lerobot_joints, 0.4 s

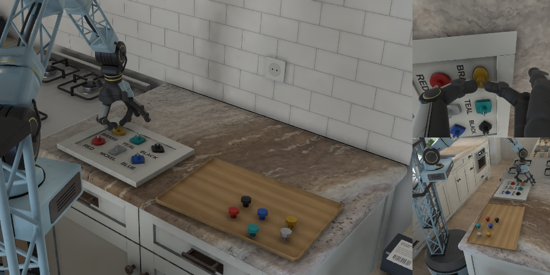R joints -14 56 -10 84 10 38 31, 830 96 960, 4 -3 -100, 87 -50 5, 11, tips 0 -19 158, 30 106 171, 0 15 160, -30 106 170. Torso joints 679. Camera -863 -718 1913, 85 25 -47, 29 -96 2
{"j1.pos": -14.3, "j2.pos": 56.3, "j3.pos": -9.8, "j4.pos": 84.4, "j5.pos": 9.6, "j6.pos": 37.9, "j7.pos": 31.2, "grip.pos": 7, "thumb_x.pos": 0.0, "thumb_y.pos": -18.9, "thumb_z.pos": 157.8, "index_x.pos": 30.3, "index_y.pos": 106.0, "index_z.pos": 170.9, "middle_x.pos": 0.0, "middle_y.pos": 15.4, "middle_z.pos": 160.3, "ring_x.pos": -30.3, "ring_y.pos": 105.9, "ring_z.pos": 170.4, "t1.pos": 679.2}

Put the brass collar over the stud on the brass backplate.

{"j1.pos": -14.2, "j2.pos": 56.9, "j3.pos": -9.7, "j4.pos": 84.3, "j5.pos": 9.7, "j6.pos": 37.4, "j7.pos": 31.2, "grip.pos": 7, "thumb_x.pos": 0.0, "thumb_y.pos": -19.9, "thumb_z.pos": 157.8, "index_x.pos": 30.3, "index_y.pos": 105.7, "index_z.pos": 171.0, "middle_x.pos": 0.0, "middle_y.pos": 15.5, "middle_z.pos": 160.2, "ring_x.pos": -30.3, "ring_y.pos": 105.6, "ring_z.pos": 170.6, "t1.pos": 679.1}
